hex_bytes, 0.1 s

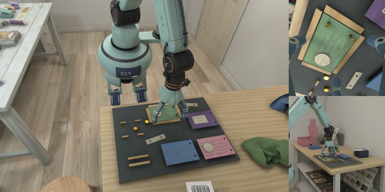R 119 566 458, 0 100 0, 19 0 -98, 122, tips 0 -69 147, 60 34 147, -60 35 147. Base. Camera 615, 3 72 69, 100 -4 0

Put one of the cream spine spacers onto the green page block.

8397E87988047F480E40D80080F8037D87EB80481F7EE805800800800
